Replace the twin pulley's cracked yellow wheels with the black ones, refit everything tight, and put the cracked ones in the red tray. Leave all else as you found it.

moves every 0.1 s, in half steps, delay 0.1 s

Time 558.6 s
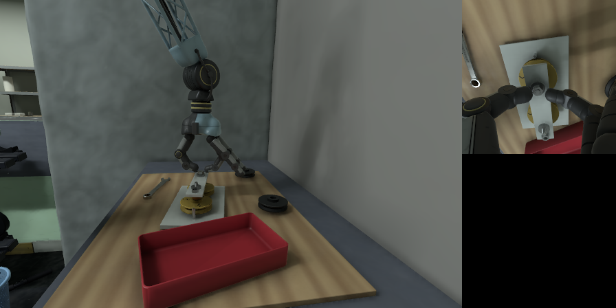C512 R481550414500600501595500470018t500478658i530623659m500520660r470624657e422390373

R500500500498526501500m500495500
R501500497500510500500t500505500m500495500
R499500498t500499500m500495500
Rt500499499m500495500
Rm500495500
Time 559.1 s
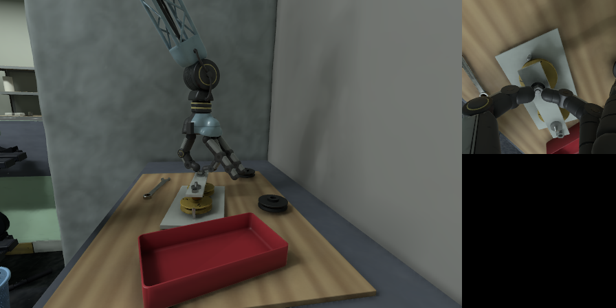C512 R481550414500600500591500458009t500480658i530623659m500512661r470624657e421390374

Rt500503498i500501499m500496497r500499501
R498500501500490500500t500507497i500497502m500492494r500493506
R498500501500474500500t500510495i500493505m500487491
R498500501500448500500i500492507r500492506
R500500500500416500500i500494504m500485491r500492506
R500500500500394500500i500496502r500492506
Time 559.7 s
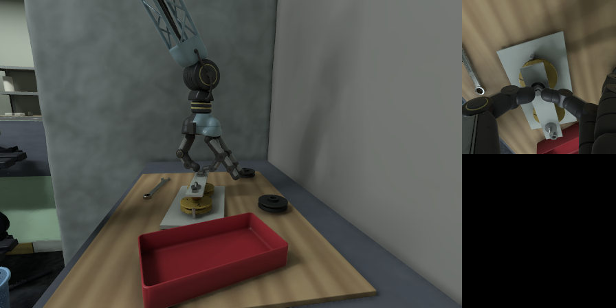C512 R481550414500600500598500482008t500482658i530613667m500513661r470616664e423390371

R498500501500386500500i500496503r500492505
R498500501500386500500i500492505r500492505
R498500501500386500500r500492505
R497500499502386499500t500509496i500497501r500492505
R497500499502386499500i500498501r500492505
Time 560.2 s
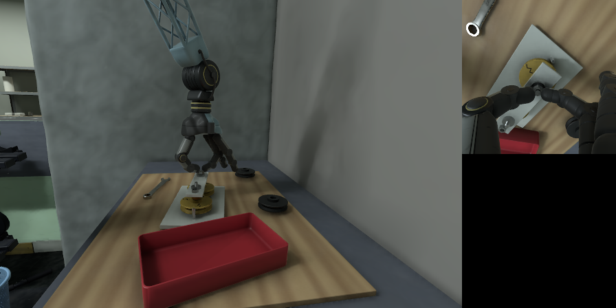C512 R481550414500600499576500565008t500482658i530604672m500513661r470606671e429391362

R497500499501388502500i500497502r500494503e538516445
R497500499501390502500i500495503
R499500498500390500500i500497501
R499500498500392500500r500498501
R499500498500392500500i500499500r500498501
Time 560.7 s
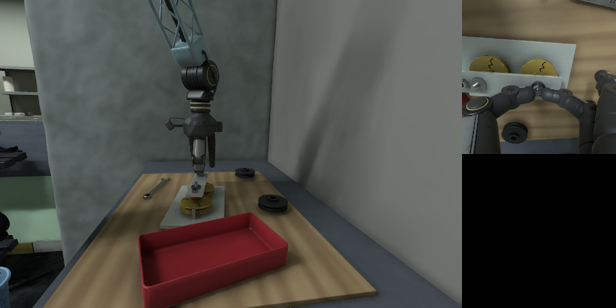C512 R480550414501600500478500598008t500482658i530599675m500513661r470597676e439396347

R499500498501394502500i500497501
R499500498500394500500
R499500498500398500500i500496502m500484490r500499500
R499500498500400500500e531530453
R501500497501400502500
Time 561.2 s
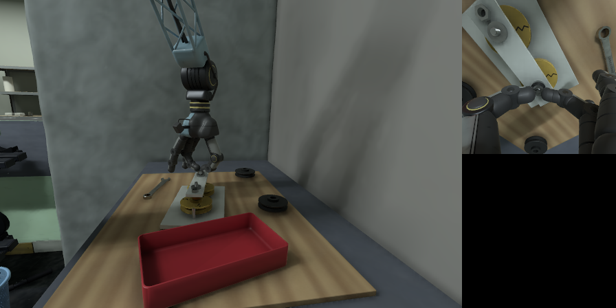C512 R480550414500600500409501542008t500482658i530596676m500513661r470595676e446402336

R501500497501400502500
R501500497500402500500
R501500497500408500500
R501500497500416500500t500508496
R501500497500438500500t500504498m500492496
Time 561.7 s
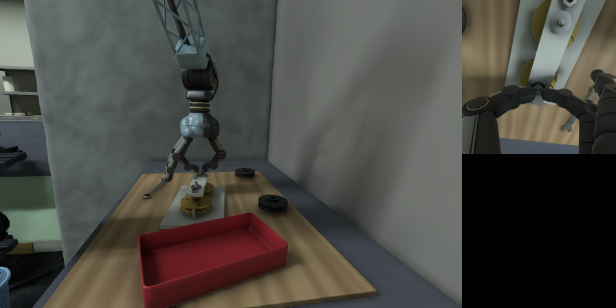C512 R480550414500600500408500460008t500482658i530594677m500513661r470595676e452410327

R502500499500464500500t500499500m500499500
Rm500501500
Rt500499500
R500500500500500500500t500498500m500502500
Rt500497500m500502500
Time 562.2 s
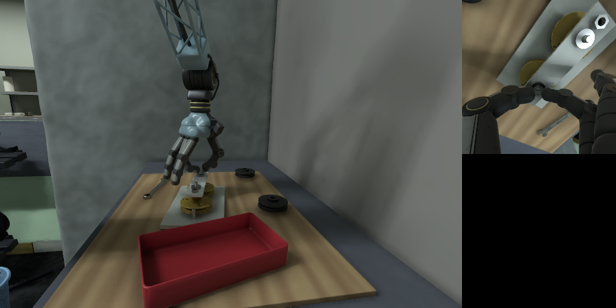C512 R481550414500600499420500440011t500481658i530594677m500515661r470595676e453411325

Rt500495500i500506497m500506500r500505497
Rt500497500i500517491m500505499r500516491
Ri500519489r500520488
R498500501500504500500t500500499i500516490m500501499r500519488
R498500501500520500500i500513490r500515489
R500500500500540500500i500511491r500509493
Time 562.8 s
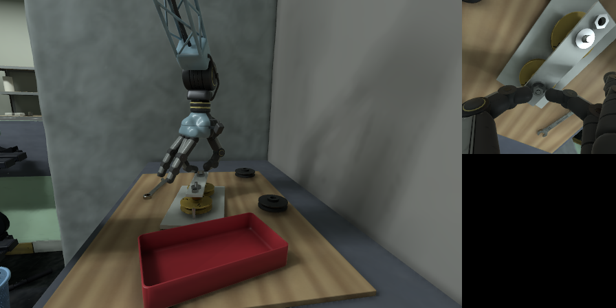C512 R480550414500600499419500442019t500478658i530615665m500520660r470616664e453411326

R500500500500566500500r500506495e487482515
R500498500502586499500i500505496
R498500501500598500500r500502498
R498498501500600500500
R498500501500600500500
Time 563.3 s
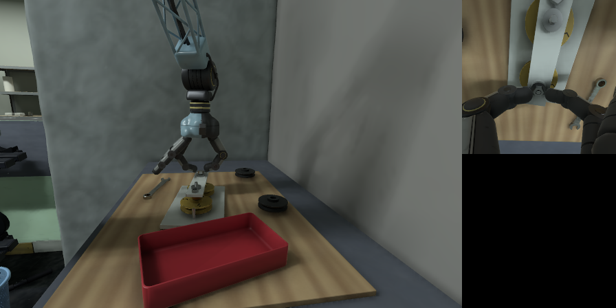C512 R480550414500600500400500504018t500478657i530625657m500520660r470624657e448404333

R500498500500600500500r500501500
R501498502500602500500
R501500502500604500500
R501500502500604500500
R500498500500604500500e476480538
